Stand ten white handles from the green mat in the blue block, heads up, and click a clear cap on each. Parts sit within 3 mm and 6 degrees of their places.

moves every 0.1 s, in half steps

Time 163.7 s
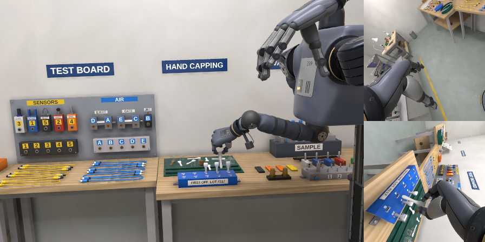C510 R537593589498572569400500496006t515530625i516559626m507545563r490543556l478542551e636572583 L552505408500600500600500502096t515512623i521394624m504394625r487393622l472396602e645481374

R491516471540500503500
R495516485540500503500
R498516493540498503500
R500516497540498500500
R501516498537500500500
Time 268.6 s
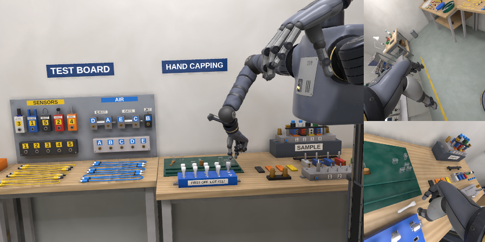C510 R556602613488599495572512568014t515526624i516566626m506544574r490540566l478539560e587502638 L554505408500600500600500504096t515512623i521394624m504394625r487393622l472396602e647480375

R502450501495538496500
R502452501496536499500
R499450502496536499500
R500454503496534499500
R500472503497522497500
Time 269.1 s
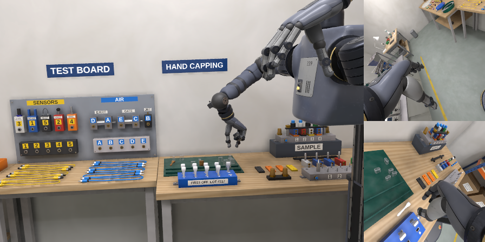C510 R556589613488599495591513540014t515526624i516566626m506544574r490540566l478539560e598503639 L554505408500600500600500504096t515512623i521394624m504394625r487393622l472396602e647481375

R500490500
hold
R500500500500500500500
hold
hold
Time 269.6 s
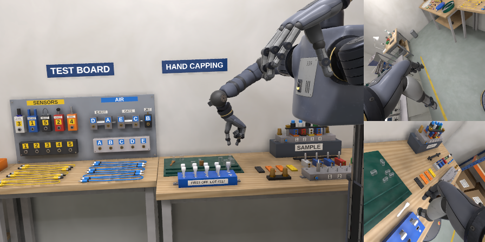C510 R556588613488599495592513536014t515526624i516566626m506544574r490540566l478539560e599503640 L554505408500600500600500504096t515512623i521394624m504394625r487393622l472396602e647481375

R500500500502500501500
R496500502503502503500
R493498502506504502500
R490496502509506505500
R489496504510508506500
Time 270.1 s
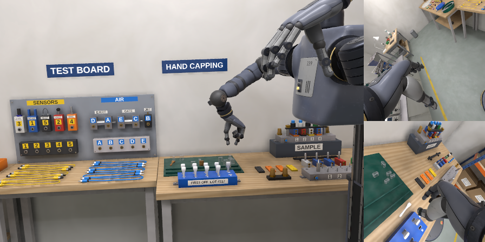C510 R554587614486599499593513534014t515526624i516566626m506544574r490540566l478539560e597503639 L554505408500600500600500504096t515512623i521394624m504394625r487393622l472396602e647481375

R486494504513510509500
R483494504515512510500
R479492503518514513500
R476492500521516515500
R471492497521518518500e476504498 Le501500498
